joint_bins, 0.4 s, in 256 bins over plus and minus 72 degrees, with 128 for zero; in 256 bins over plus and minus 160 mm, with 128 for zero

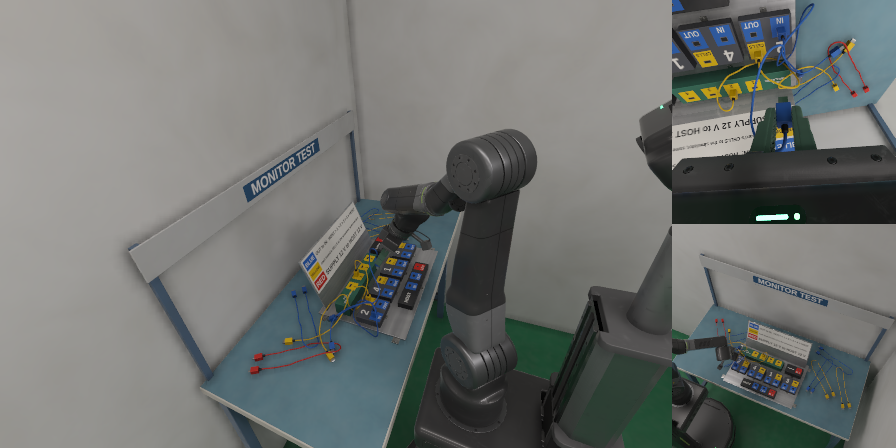R joints 42 11 104 31 50 -57, 373 -237 276, 48 10 -87, 0 99 11, 17. Torso joints 509. Base. Camera 67 501 920, 44 -73 -52, -89 -45 -13

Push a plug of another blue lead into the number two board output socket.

132 155 134 153 96 88 0 128 128 128 128
